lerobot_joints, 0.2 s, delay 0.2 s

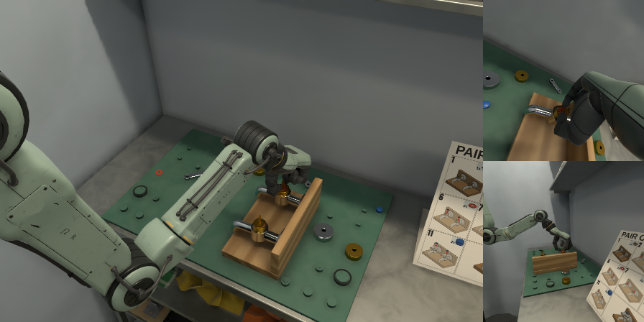R joints 7 8 107 2 -78 -2, 622 -45 102, 0 0 -100, 100 -8 0, 7, tips 22 36 130, 24 71 130, 8 54 76, -14 52 67. Torso joints 755. Base. Camera 7 -443 841, 56 49 -66, 64 -77 -3
{"j1.pos": 7.4, "j2.pos": 8.4, "j3.pos": 106.5, "j4.pos": 1.7, "j5.pos": -78.2, "j6.pos": -2.5, "grip.pos": 6, "thumb_x.pos": 22.0, "thumb_y.pos": 36.2, "thumb_z.pos": 129.6, "index_x.pos": 24.4, "index_y.pos": 70.9, "index_z.pos": 130.1, "middle_x.pos": 8.3, "middle_y.pos": 54.0, "middle_z.pos": 75.9, "ring_x.pos": -14.3, "ring_y.pos": 52.1, "ring_z.pos": 67.4, "t1.pos": 755.0, "forward.pos": 0.0, "left.pos": 0.0, "turn_left.pos": 0.0}

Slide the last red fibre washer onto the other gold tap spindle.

{"j1.pos": 7.4, "j2.pos": 8.6, "j3.pos": 107.2, "j4.pos": 1.7, "j5.pos": -79.1, "j6.pos": -2.4, "grip.pos": 8, "thumb_x.pos": 22.0, "thumb_y.pos": 35.3, "thumb_z.pos": 128.6, "index_x.pos": 23.4, "index_y.pos": 75.6, "index_z.pos": 130.1, "middle_x.pos": 8.3, "middle_y.pos": 52.5, "middle_z.pos": 87.1, "ring_x.pos": -13.2, "ring_y.pos": 49.5, "ring_z.pos": 77.1, "t1.pos": 755.0, "forward.pos": 0.2, "left.pos": 0.0, "turn_left.pos": 0.0}
